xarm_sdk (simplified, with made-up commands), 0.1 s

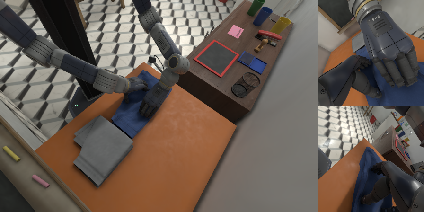R 356 111 17, 12 5 -99, -27 96 1, 89, tips 15 -6 124, 21 99 125, 4 98 126, -12 98 122, -28 99 105. L 442 135 18, -8 -4 -100, -26 96 -2, 90, tips 15 6 125, 21 -99 125, 4 -99 125, -13 -98 122, -27 -97 106. Camera 685 -80 625, -31 36 -88, 60 79 12
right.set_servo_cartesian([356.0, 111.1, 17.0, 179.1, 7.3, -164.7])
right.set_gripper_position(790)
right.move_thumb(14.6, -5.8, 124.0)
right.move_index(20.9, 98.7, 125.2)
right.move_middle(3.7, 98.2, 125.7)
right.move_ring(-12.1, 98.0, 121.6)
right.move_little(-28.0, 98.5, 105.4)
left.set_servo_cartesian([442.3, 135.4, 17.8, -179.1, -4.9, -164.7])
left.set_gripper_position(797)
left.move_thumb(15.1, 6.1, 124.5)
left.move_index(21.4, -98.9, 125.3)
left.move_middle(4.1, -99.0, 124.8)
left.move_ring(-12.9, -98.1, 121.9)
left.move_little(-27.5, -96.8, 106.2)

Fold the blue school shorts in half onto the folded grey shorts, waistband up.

right.set_servo_cartesian([355.8, 110.9, 14.9, 179.1, 7.1, -164.7])
right.set_gripper_position(518)
right.move_thumb(15.6, 20.0, 125.6)
right.move_index(20.9, 85.6, 127.3)
right.move_middle(3.7, 91.7, 125.7)
right.move_ring(-12.1, 94.1, 121.5)
right.move_little(-28.0, 95.2, 107.1)
left.set_servo_cartesian([441.7, 135.4, 14.6, -179.0, -5.2, -164.8])
left.set_gripper_position(584)
left.move_thumb(15.6, -16.0, 126.0)
left.move_index(20.3, -88.8, 127.4)
left.move_middle(4.1, -93.0, 125.8)
left.move_ring(-13.0, -93.4, 122.0)
left.move_little(-28.0, -94.6, 107.2)
